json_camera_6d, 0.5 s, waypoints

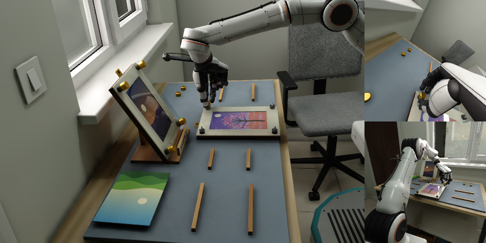R 92 -79 1337, 11 89 44, 32 -45 83, 26, tips 21 43 176, 34 90 178, 9 91 178, -14 56 92, -30 55 84. Base. Camera 632, -10 -88 -47
{"arm": {"position": [0.092, -0.079, 1.337], "rotation": [-0.943, -0.053, 0.329, 0.316, -0.454, 0.833], "gripper": 0.026, "thumb": [0.021, 0.043, 0.176], "index": [0.034, 0.090, 0.178], "middle": [0.009, 0.091, 0.178], "ring": [-0.014, 0.056, 0.092], "little": [-0.030, 0.055, 0.084]}, "base": [0.000, 0.000, 0.000]}

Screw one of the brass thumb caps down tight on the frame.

{"arm": {"position": [0.094, -0.080, 1.335], "rotation": [-0.854, 0.316, -0.412, -0.507, -0.335, 0.794], "gripper": 0.026, "thumb": [0.021, 0.043, 0.176], "index": [0.034, 0.090, 0.179], "middle": [0.009, 0.091, 0.178], "ring": [-0.014, 0.057, 0.093], "little": [-0.030, 0.056, 0.085]}, "base": [0.000, 0.000, 0.000]}
